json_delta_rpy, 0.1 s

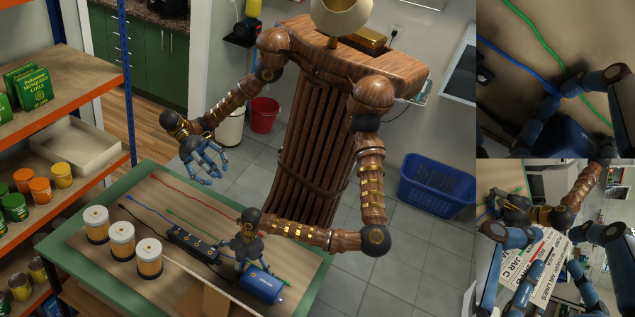R 562 -32 354, -5 93 -35, 69 29 66, 56, tips 0 -37 179, 38 0 179, 0 38 179, -38 0 179. L 569 175 14, 0 0 -100, -96 -29 0, 7, tips 0 22 161, 141 0 161, 0 -4 162, -136 0 166. Base. Camera 1339 731 1364, -58 -50 -65, -71 69 11

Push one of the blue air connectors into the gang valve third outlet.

{"left": {"position": {"x": 0.2, "y": 0.1, "z": 5.6}, "grip": 0.00}}
